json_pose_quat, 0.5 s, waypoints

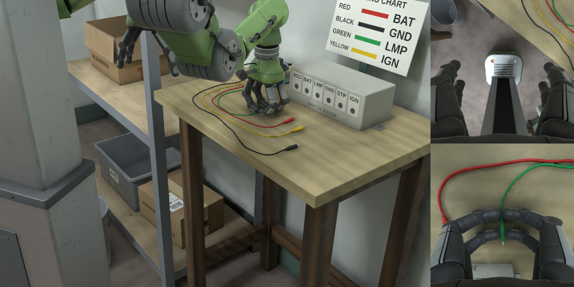R 519 -222 847, 0 0 -100, 48 88 0, 1, tips 18 -9 130, 18 8 130, -18 11 131, -18 -11 131. L 388 25 987, 0 0 -100, 0 -100 0, 126, tips 18 74 147, 18 -74 147, -18 -74 147, -18 74 147. Base. Camera -564 -554 1376, 80 35 -48, 39 -92 -1
{"right": {"position": [0.519, -0.222, 0.847], "rotation": [0.002, 0.248, 0.969, 0.001], "gripper": 0.001, "thumb": [0.018, -0.009, 0.130], "index": [0.018, 0.008, 0.130], "middle": [-0.018, 0.011, 0.131], "ring": [-0.018, -0.011, 0.131]}, "left": {"position": [0.388, 0.025, 0.987], "rotation": [0.000, -1.000, 0.000, 0.001], "gripper": 0.126, "thumb": [0.018, 0.074, 0.147], "index": [0.018, -0.074, 0.147], "middle": [-0.018, -0.074, 0.147], "ring": [-0.018, 0.074, 0.147]}, "base": [0.000, 0.000, 0.000]}

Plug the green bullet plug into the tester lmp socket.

{"right": {"position": [0.518, -0.222, 0.845], "rotation": [0.000, 0.248, 0.969, 0.000], "gripper": 0.000, "thumb": [0.018, -0.002, 0.126], "index": [0.018, -0.005, 0.124], "middle": [-0.018, 0.001, 0.125], "ring": [-0.018, -0.001, 0.124]}, "left": {"position": [0.388, 0.024, 0.987], "rotation": [0.001, -1.000, 0.000, 0.001]}}
